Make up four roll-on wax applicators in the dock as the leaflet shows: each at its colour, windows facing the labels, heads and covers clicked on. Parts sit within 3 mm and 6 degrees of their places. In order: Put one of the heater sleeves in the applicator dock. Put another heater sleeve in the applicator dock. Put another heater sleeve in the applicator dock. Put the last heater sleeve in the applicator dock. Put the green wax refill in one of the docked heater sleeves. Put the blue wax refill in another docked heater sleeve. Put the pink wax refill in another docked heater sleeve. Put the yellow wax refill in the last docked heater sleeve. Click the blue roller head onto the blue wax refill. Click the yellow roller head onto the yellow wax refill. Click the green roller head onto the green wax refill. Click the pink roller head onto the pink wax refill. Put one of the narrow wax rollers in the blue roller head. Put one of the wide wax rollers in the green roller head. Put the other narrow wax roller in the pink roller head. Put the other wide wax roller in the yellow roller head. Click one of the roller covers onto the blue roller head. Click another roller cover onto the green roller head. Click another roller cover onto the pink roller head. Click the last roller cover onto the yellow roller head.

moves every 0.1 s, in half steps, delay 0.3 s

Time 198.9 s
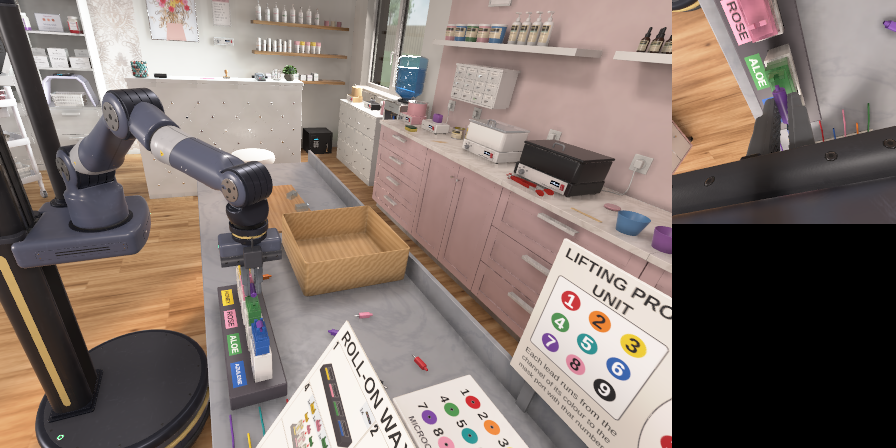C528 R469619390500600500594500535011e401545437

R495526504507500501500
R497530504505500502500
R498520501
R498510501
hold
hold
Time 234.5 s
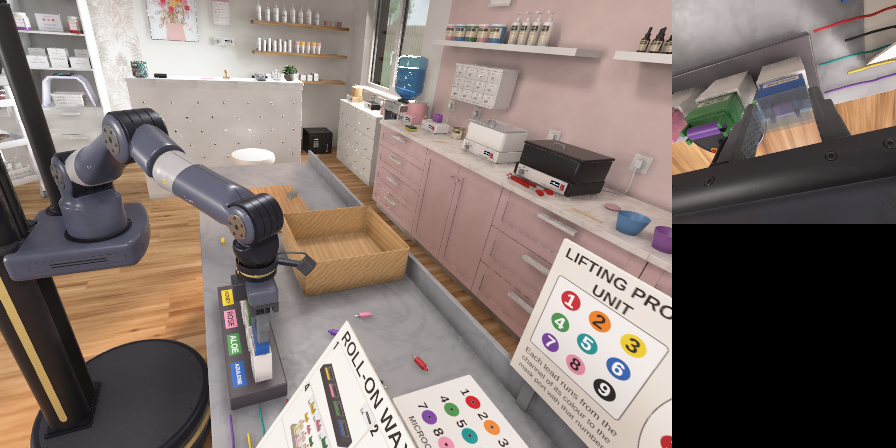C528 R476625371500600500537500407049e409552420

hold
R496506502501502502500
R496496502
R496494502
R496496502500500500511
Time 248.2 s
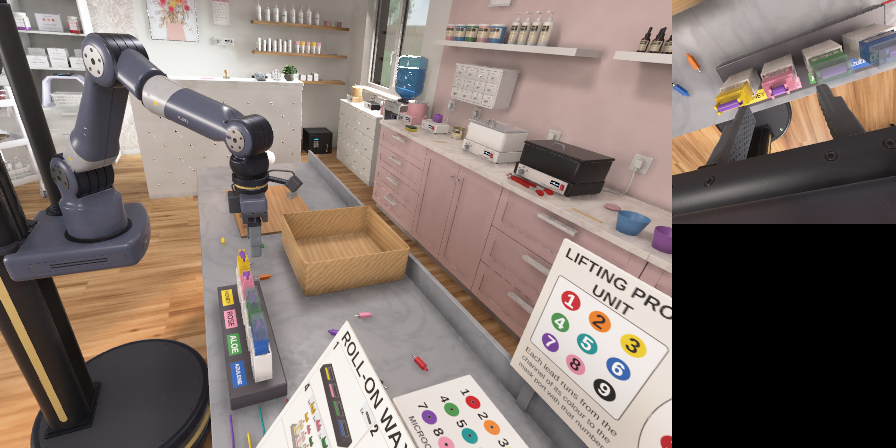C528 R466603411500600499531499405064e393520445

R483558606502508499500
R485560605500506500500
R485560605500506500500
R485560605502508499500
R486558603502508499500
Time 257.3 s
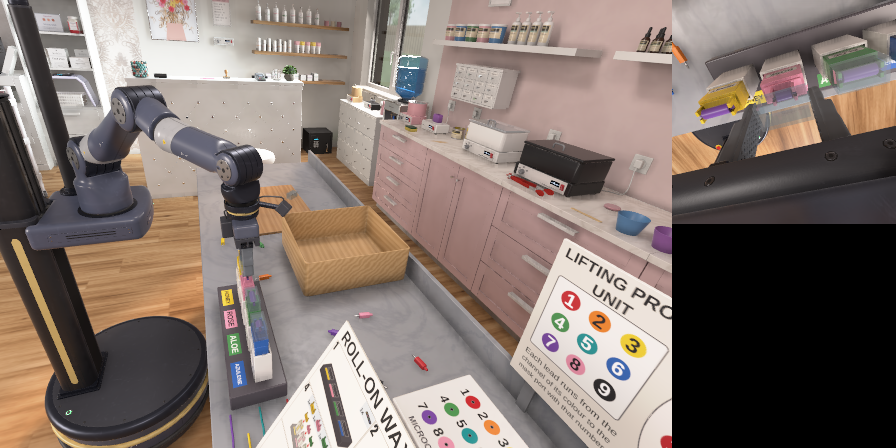C528 R462617409500600500537500407049e394547457

R498508501
R498508501
R498510501
R498510501
R498510501
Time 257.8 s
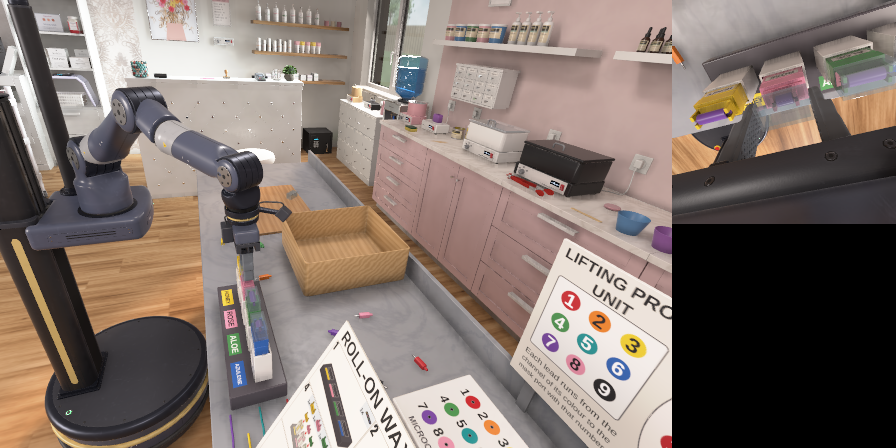C528 R462620409500600500537500407049e394547457

R498510501
R498510501
R499508503
R497508504
R497512504
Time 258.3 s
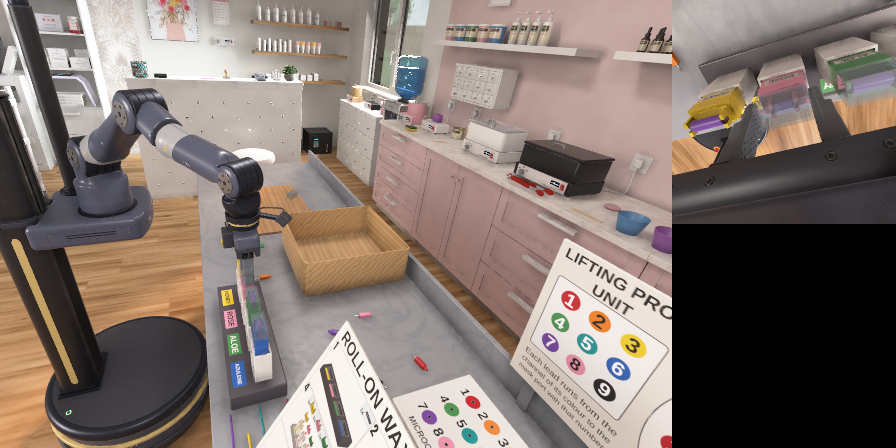C528 R462624409500600500537500407049e394548456

R499518503500500500500
hold
hold
R498508501
R498500501501500502511
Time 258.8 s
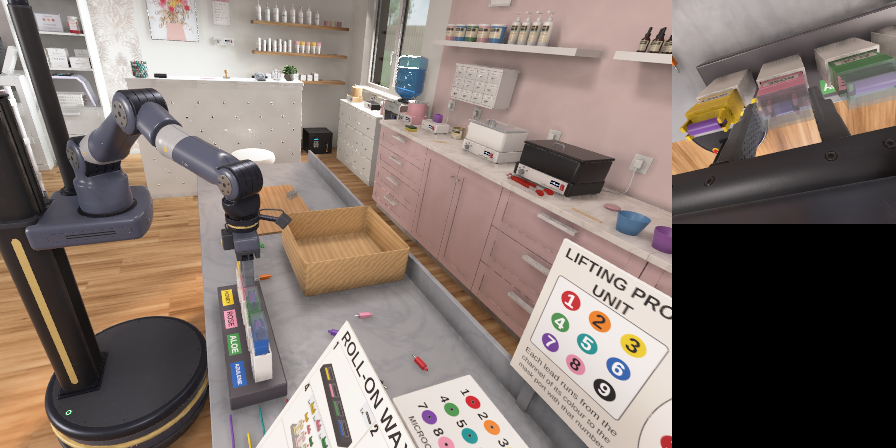C528 R462625409501600500537499407049e394548457

R499498503
hold
hold
R498492501
R499468503499498498500
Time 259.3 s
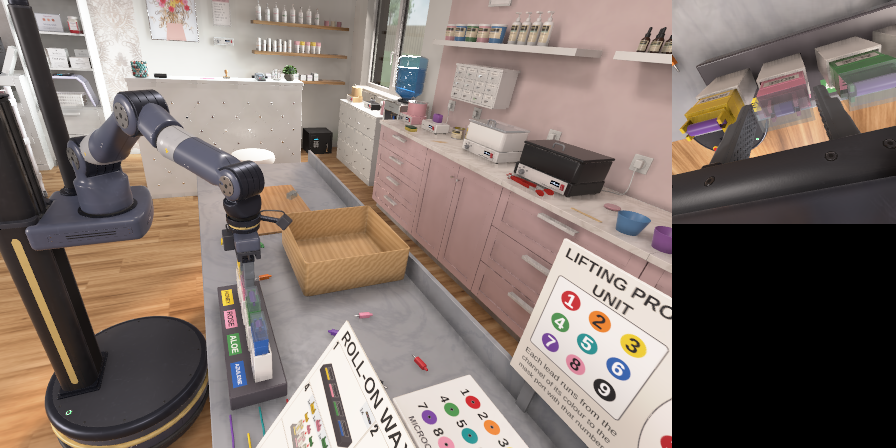C528 R462625409500600500537500407060e395549456

R498442510499494498500
R500428545500486500500
R501432584500478500504
R503452610500472500500
R500474623500468500500
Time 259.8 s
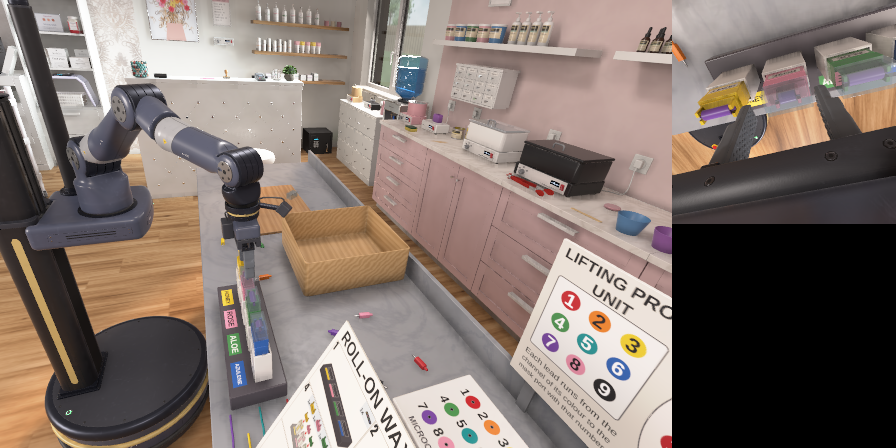C528 R462617411500600500540500408060e393546458

R501492629500464500500
R502500628500462500500
R502506628503460501500
R500510627503458501500
R501514624500456500500
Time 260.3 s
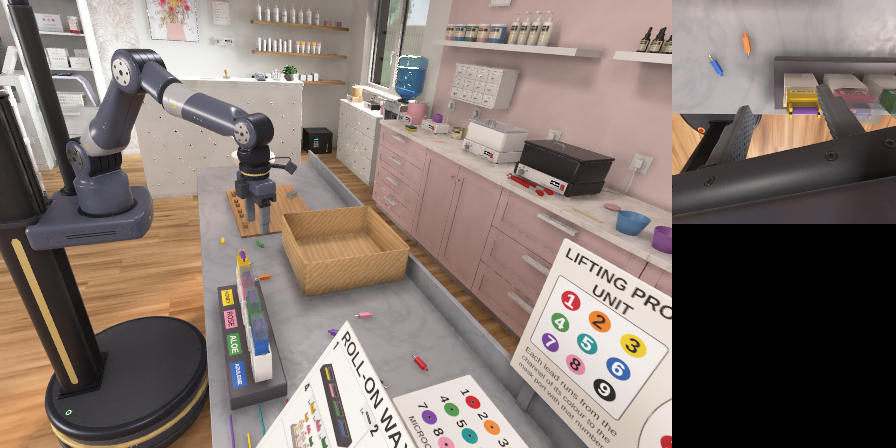C528 R462608442501600499565499424064e388529474

R502516626500452500500
R502520626502450499500
R502520626502450499500
R501522624500450500500
R501524624500450500500
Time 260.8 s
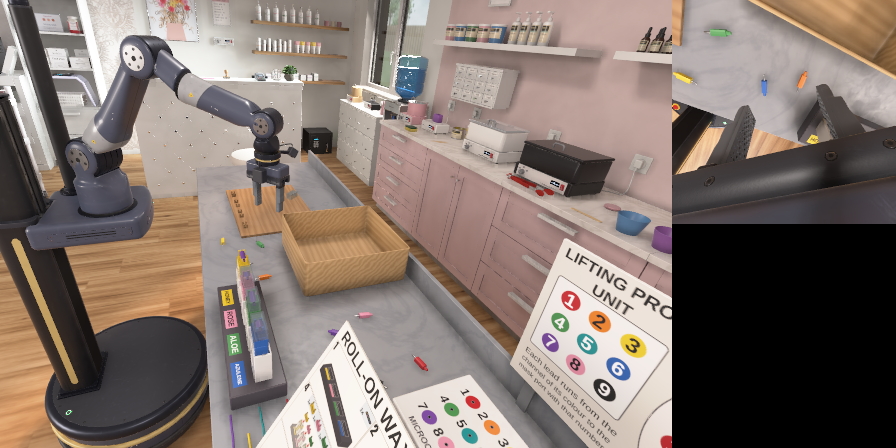C528 R463612477500600500591500458064e386522490

R501526624503450501500
R501526624503448501500
R502524622500450500500
R502526622500452500500
R502526622502452499500
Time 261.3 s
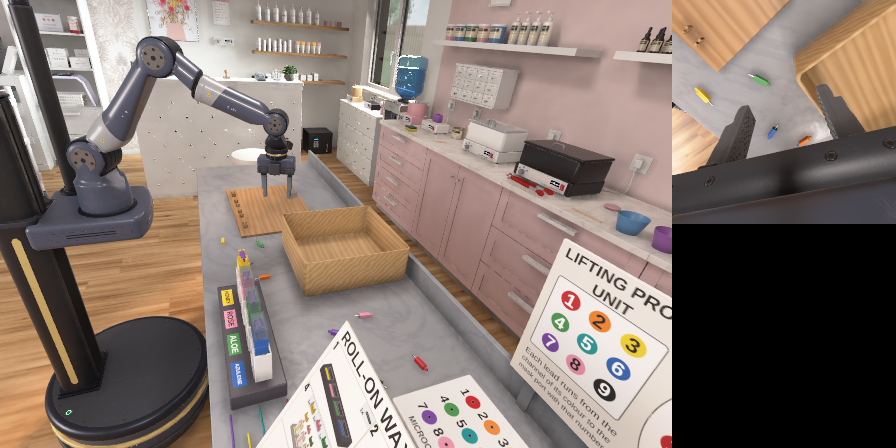C528 R463619512500600500600500505064e388523505

R500528623502452499500
R501528624502454499500
R502528623502456499500
R502528622502458499500
R500530618502460499500
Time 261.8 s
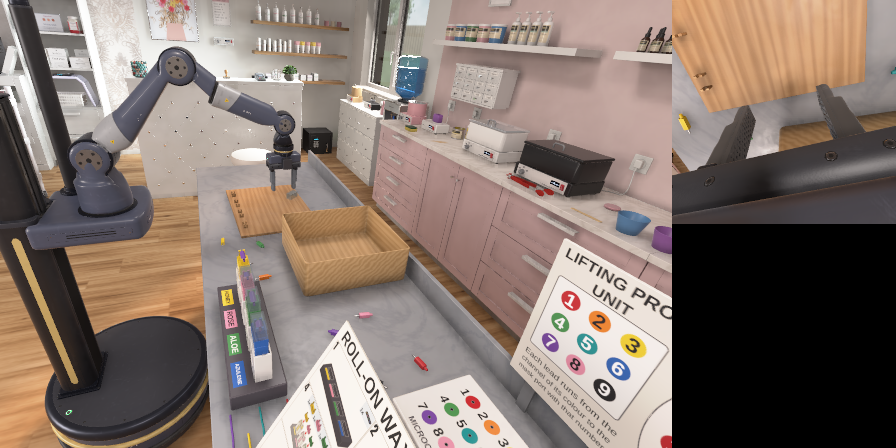C528 R464627545500600500587500550064e392529521

R501534620502462499500
R501536620500466500500
R501538615500470500500
R500542609502474499500
R502544577502482499500
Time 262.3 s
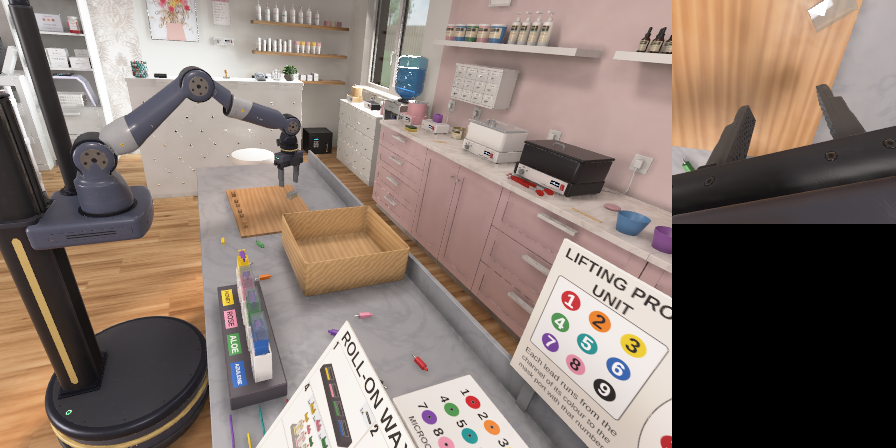C528 R464636579500600500561500579064e397543539

R501540544502488499500
R501522515
R499506503
hold
hold
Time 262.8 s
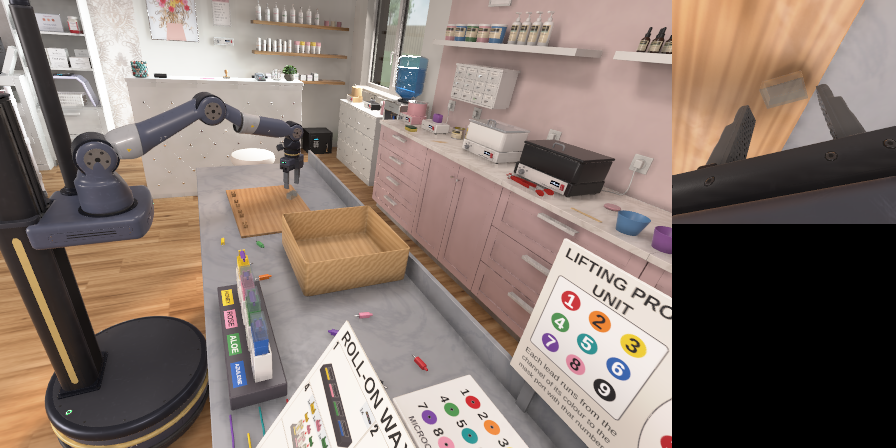C528 R465647601500600500546501589064e399563553

hold
hold
R499498494
hold
R499498494
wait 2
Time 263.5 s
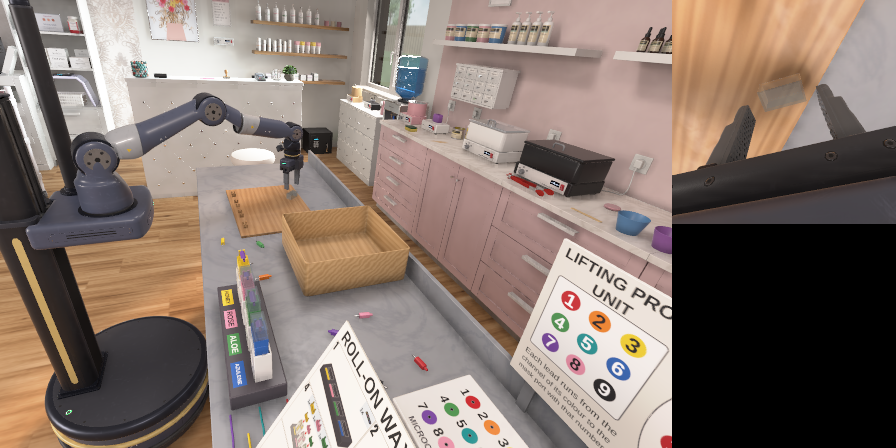C528 R465647601500600500546500589064e400564554

hold
R499524498
R500552496
R500556496
R498540496
R497520499
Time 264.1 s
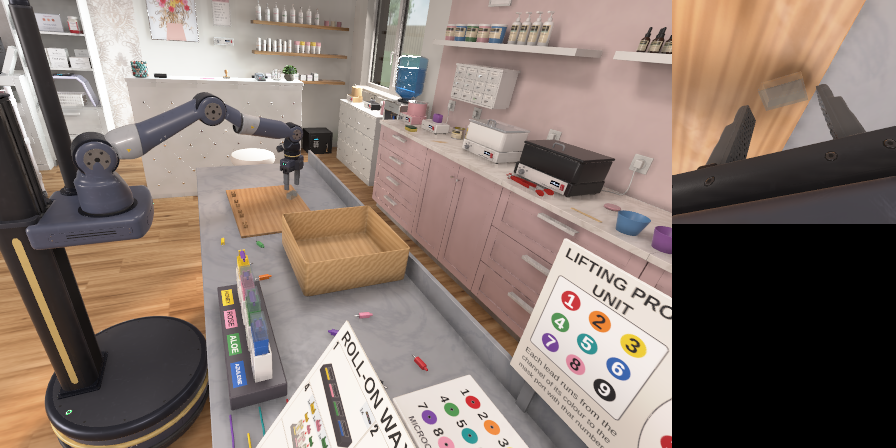C528 R465649601500600500546500589064e400564554

hold
R499498498
R499498498500500500474
hold
hold
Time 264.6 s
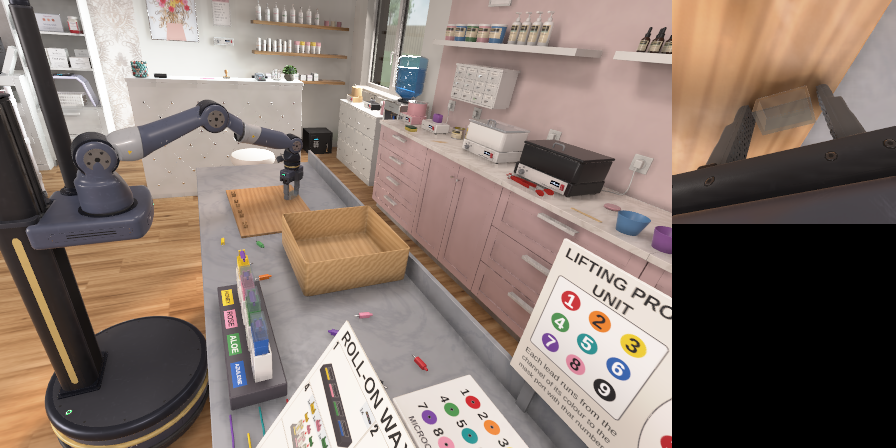C528 R465659600500600500546500589064e401570554

hold
hold
hold
hold
hold
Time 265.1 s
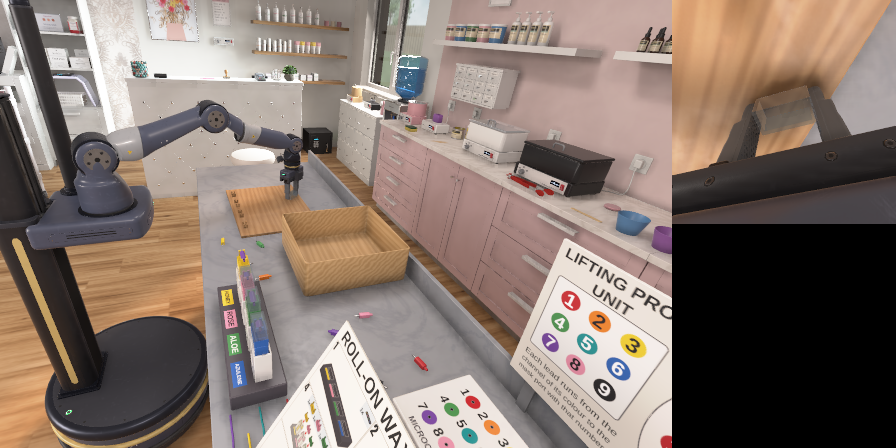C528 R465659600500600500546500589049e401570554

R498472492500502500500
R497444481500508500500
R498432450500516500500
R495432416500524500500
R493438394500532500500
R492446388500536500500
R492456384500540500500
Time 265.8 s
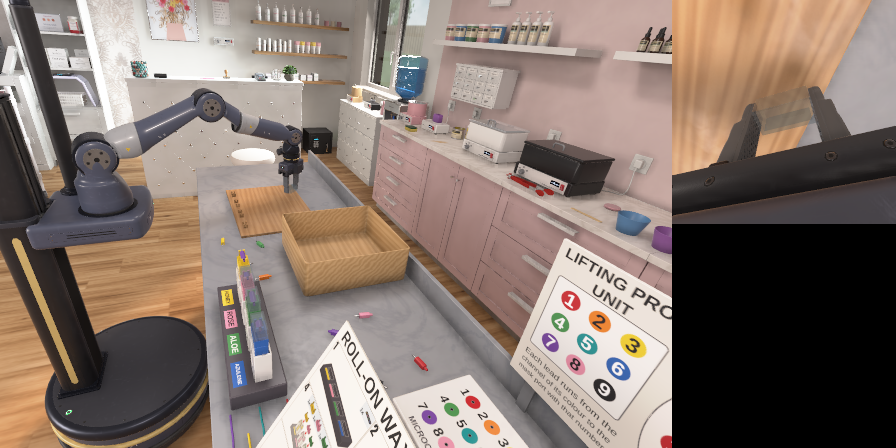C528 R465648593500600500553500585049e400560551

R492462384500542500500
R492464384498544501500
R490466380498548501500
R491470382501550502500
R491470382501550502500
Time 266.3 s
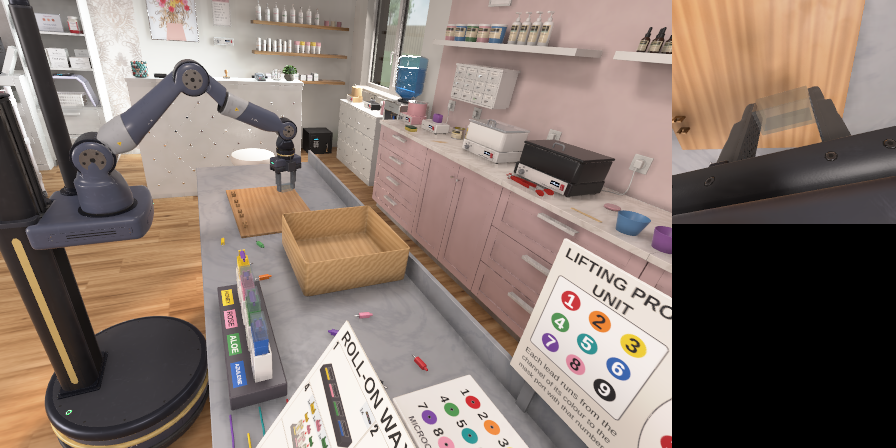C528 R463635562501600501581499559049e396538534

R492470379498552501500
R492472379498554501500
R492474379498556501500
R490476380498556501500
R490476380500554500500
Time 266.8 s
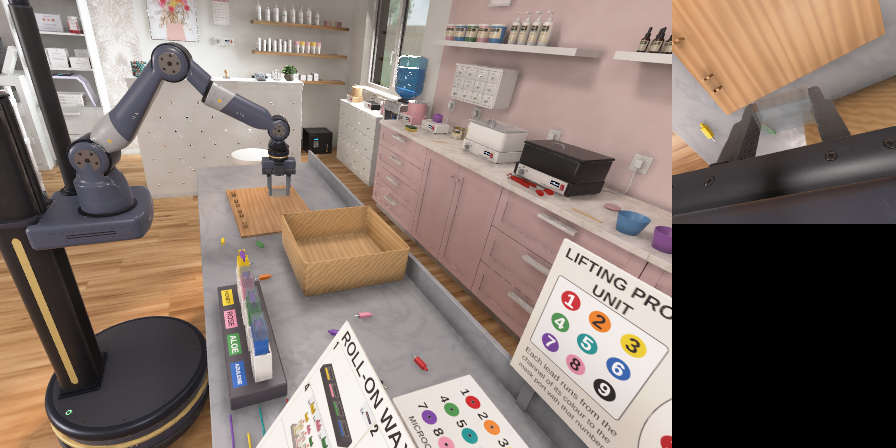C528 R461627529500600501599500514049e391526516

R489476378500552500500
R491476377498552501500
R492478379498552501500
R492478379500552500500
R490478380500550500500
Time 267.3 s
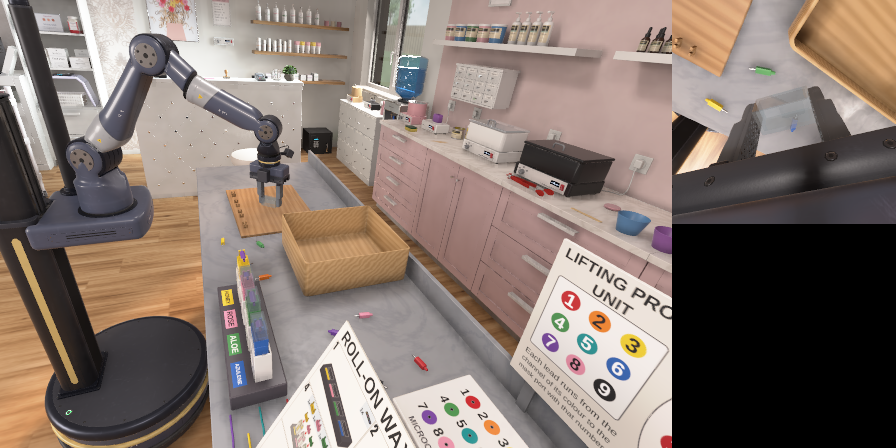C528 R459621496500600501593500463049e386521501

R490480380497546499500
R491484382498542501500
R490484380500540500500
R490486380500538500500
R491492382498532501500
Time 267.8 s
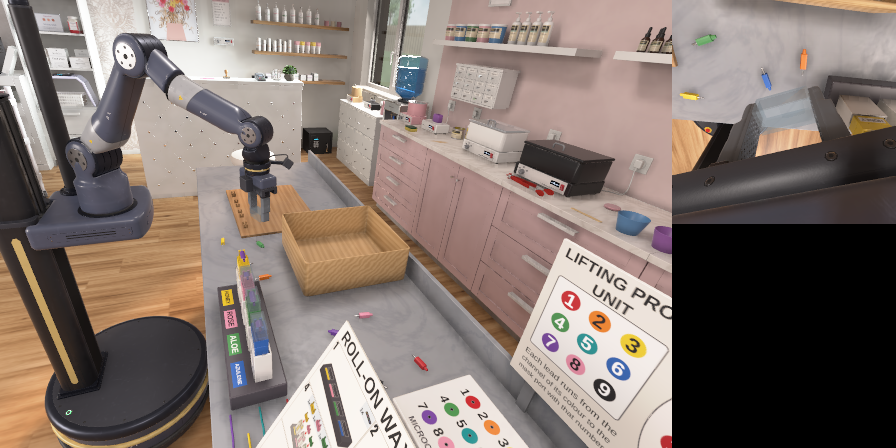C528 R457615463500600500566500425049e384521487

R493500390498528501500
R494512419499520498500
R494522456499510498500
R497516484498504501500
R498506496
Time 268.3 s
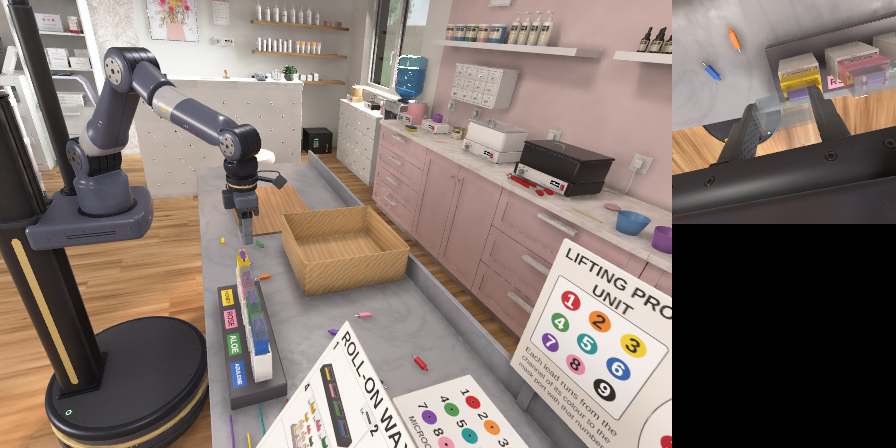C528 R456614431500600501539501408049e386528471

hold
R499498503
hold
hold
R499498503
R498498505
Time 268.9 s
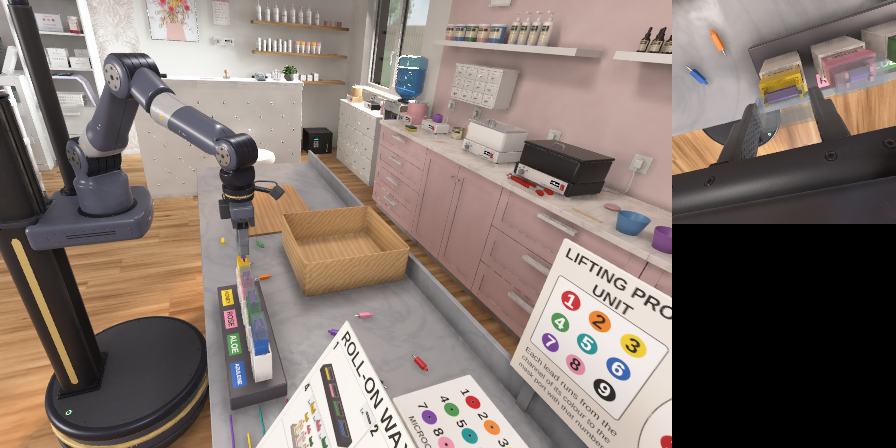C528 R455617427500600500536500407049e387531468

hold
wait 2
R498500501
R498504501501500497500
R496508502
R496510500
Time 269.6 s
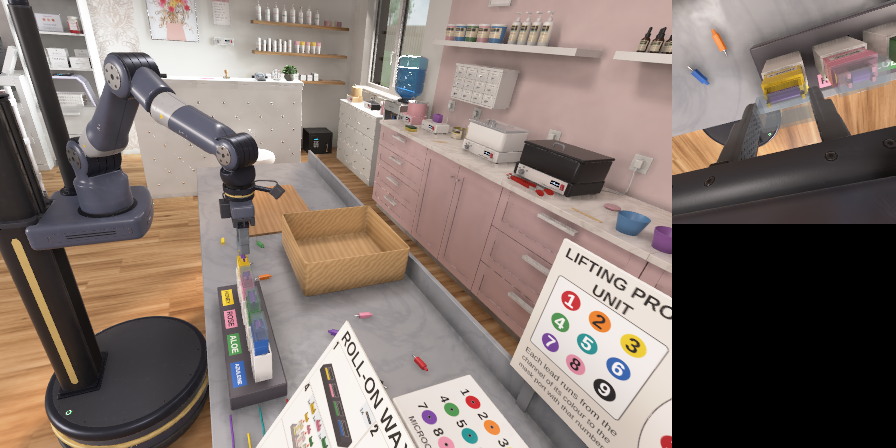C528 R455617428500600500536500407049e387531468

R498510501
R500510500
R498510501
R498510501
R498510501
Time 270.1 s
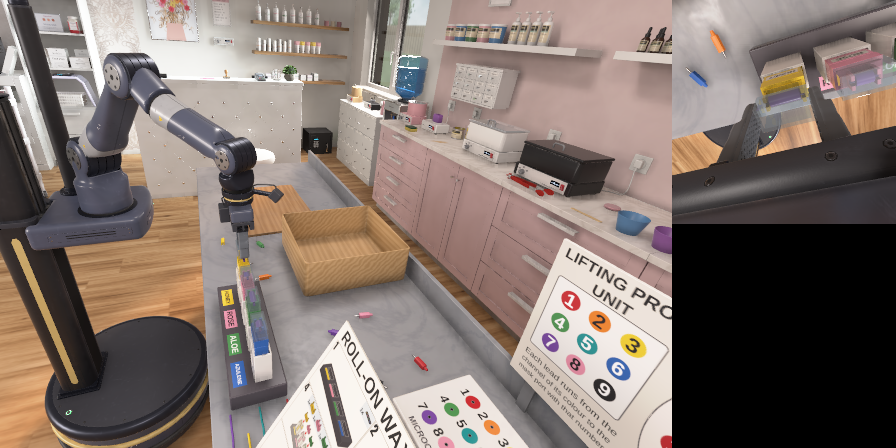C528 R455619428501600501536500407049e387531468

R498510501
R498510501
R498510501
R498510501
R498510501
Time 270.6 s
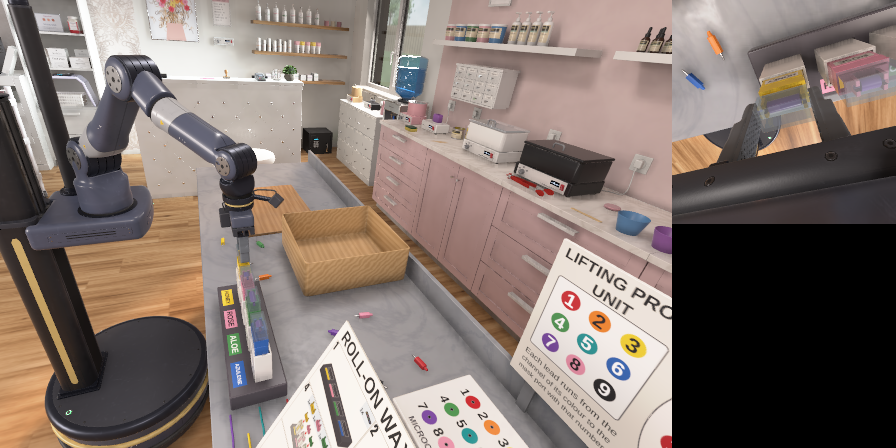C528 R455622428501600501536500407049e388532468

R498510501
R498510501
R499514503
R499518503
R498518501
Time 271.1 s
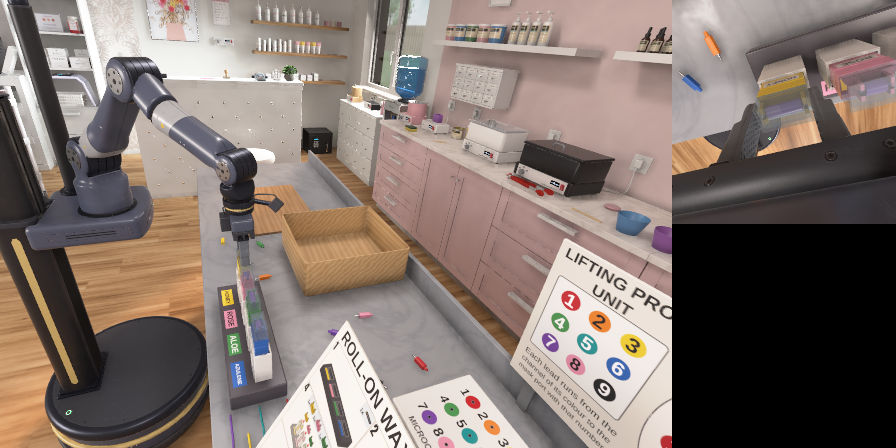C528 R455625428501600500536500407049e389533467

hold
hold
R499508503
R499500503500498500511
R501498502
hold
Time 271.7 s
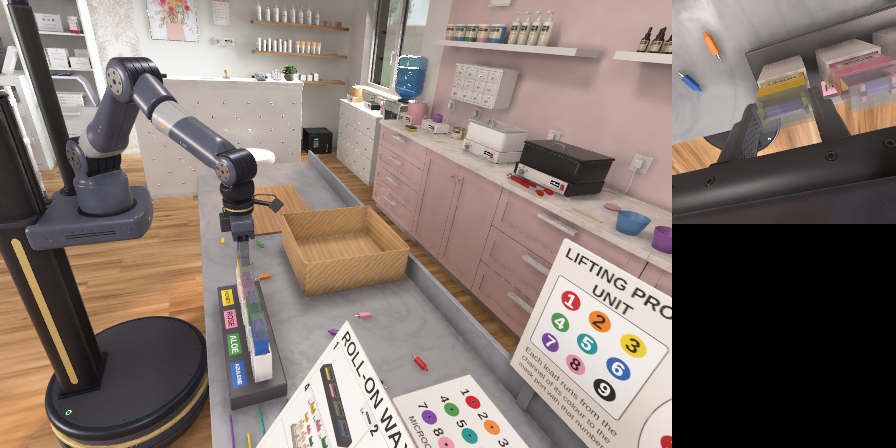C528 R455625428501600500536500407049e389533467

R498496501
R498494501
R498474501
R498448496
R496420482500502500500
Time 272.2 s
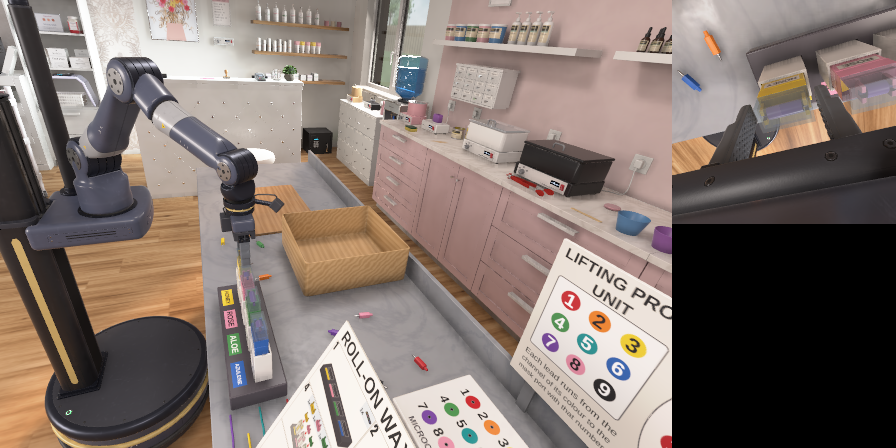C528 R455625428501600500537500407060e389533467

R493406463500502500540
R491410444500500500540
R489422432501500502540
R491444440501500502537
R492460457
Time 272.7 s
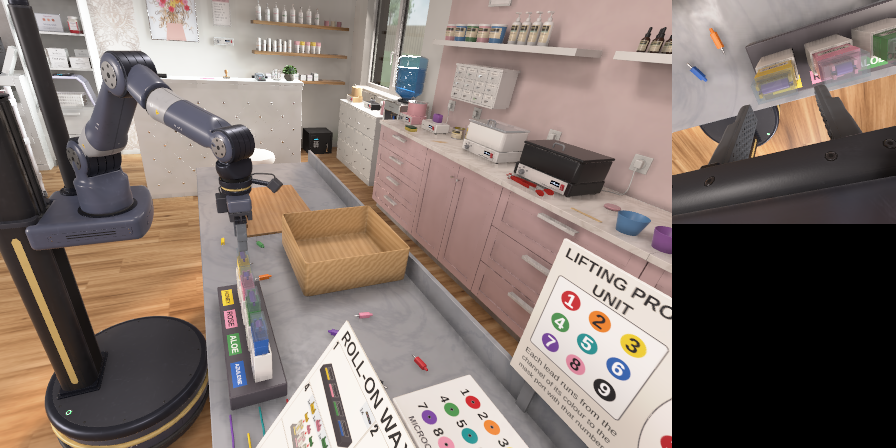C528 R455609424501600500536500407064e385530467

R495482480
R497494495
hold
hold
hold
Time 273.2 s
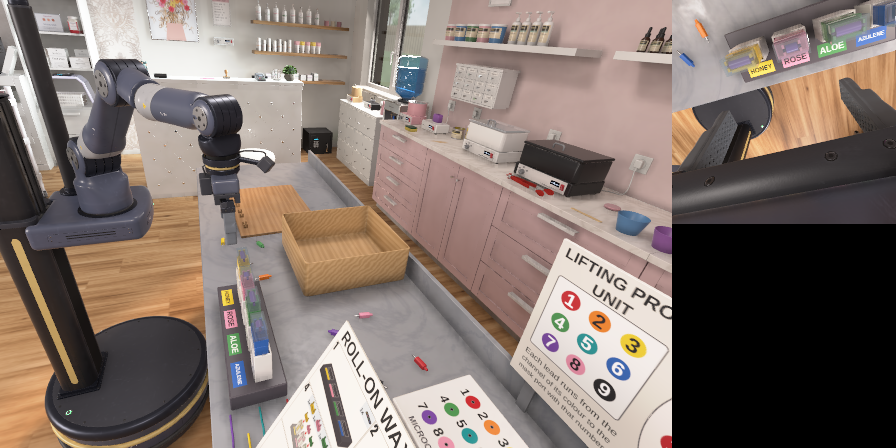C528 R453595411500600501536501407109e385534461

hold
hold
hold
hold
hold
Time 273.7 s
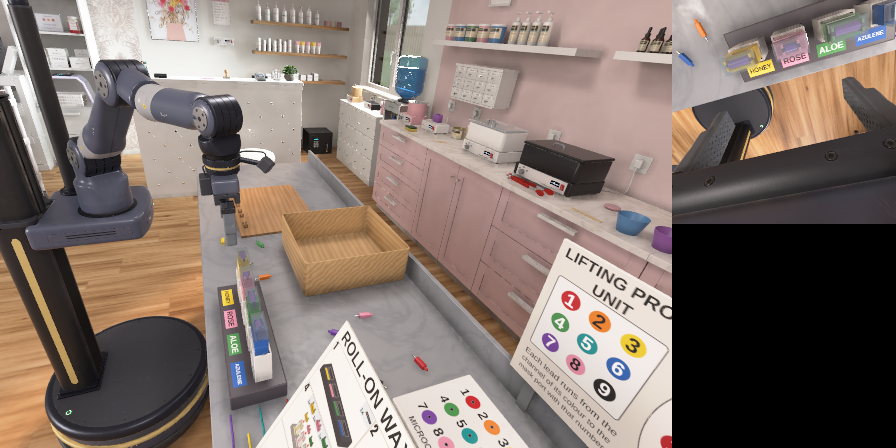C528 R453595411500600501536500407110e385534461

hold
hold
hold
hold
hold
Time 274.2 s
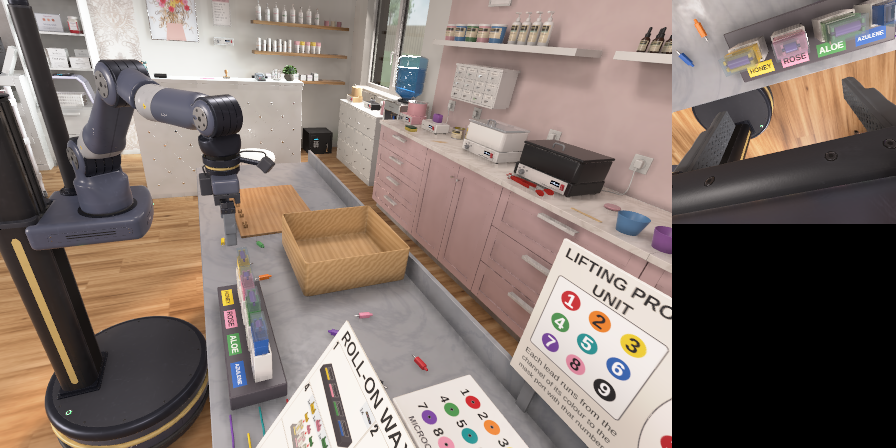C528 R453595411500600501536500407110e385534461

done
